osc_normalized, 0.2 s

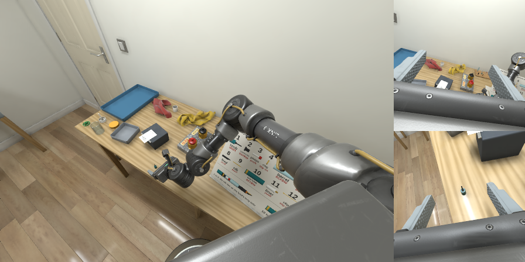R 532 23 95, 71 40 -57, 49 -87 0, 92. L 522 319 542, 63 -77 -9, -77 -64 6, 110. Base. Head -20 48. Camera 124 -26 748, 63 -23 -74, -34 -94 0

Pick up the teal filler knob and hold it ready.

[0.049, 0.025, -0.139, 0.000, 0.000, 0.000, -0.07, 0.000, 0.000, 0.000, 0.000, 0.000, 0.000, -1.00, 0.000, 0.000, 0.000, 0.000, 0.000]
